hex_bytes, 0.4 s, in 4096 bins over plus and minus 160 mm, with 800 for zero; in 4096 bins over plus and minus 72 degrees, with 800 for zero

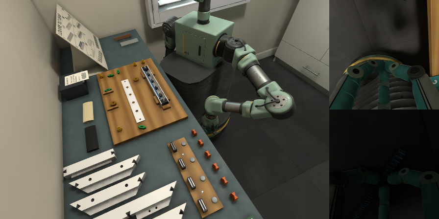R -145 1369 1205, 0 100 0, -60 0 -80, 14, tips 0 -16 133, 12 7 133, -12 7 133. L 184 904 572, 0 100 0, -81 0 -58, 0, tips 0 9 147, 7 -2 146, -6 -3 147. Base. Camera 1368, -6 77 64, 100 8 0

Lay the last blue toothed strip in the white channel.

800800800800800800FFF80082D7E97E87F87DD81E7F37DE800800800800800800FFF800800800800800800800800800800800800
